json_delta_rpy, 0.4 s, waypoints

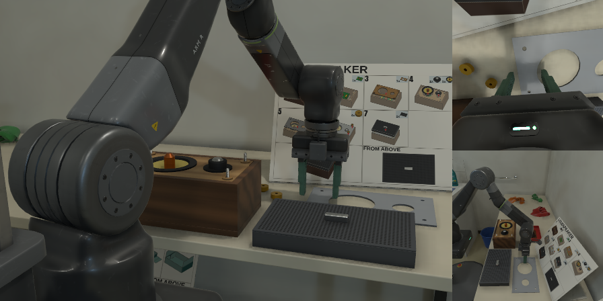R 614 -184 23, 0 0 -100, -1 -100 0, 57. Base. Camera -392 -328 381, 91 32 -26, 32 -95 -1

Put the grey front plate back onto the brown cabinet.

{"arm": {"position": {"x": -0.3, "y": 0.5, "z": -10.3}, "rotation": {"roll": 0.0, "pitch": -0.2, "yaw": -0.1}}, "base": {"forward": 0.6, "left": -0.3, "turn_left": 0.0}}
